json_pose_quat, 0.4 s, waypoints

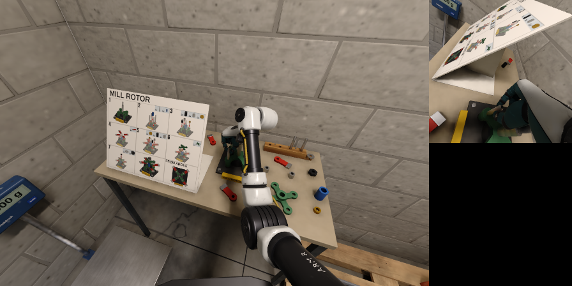R 599 -88 122, 1 2 -100, 66 75 2, 1, tips 15 36 125, 16 59 125, 7 45 64, -10 42 58, -22 41 52. Base. Camera 90 -6 622, 74 -3 -67, -4 -100 0
{"arm": {"position": [0.599, -0.088, 0.122], "rotation": [0.001, -0.353, -0.936, -0.012], "gripper": 0.001, "thumb": [0.015, 0.036, 0.125], "index": [0.016, 0.059, 0.125], "middle": [0.007, 0.045, 0.064], "ring": [-0.010, 0.042, 0.058], "little": [-0.022, 0.041, 0.052]}, "base": [0.000, 0.000, 0.000]}

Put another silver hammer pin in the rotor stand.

{"arm": {"position": [0.602, -0.095, 0.161], "gripper": 0.008, "thumb": [0.015, 0.030, 0.125], "index": [0.015, 0.065, 0.126], "middle": [0.007, 0.044, 0.065], "ring": [-0.010, 0.042, 0.057], "little": [-0.022, 0.042, 0.053]}, "base": [0.000, 0.000, 0.001]}
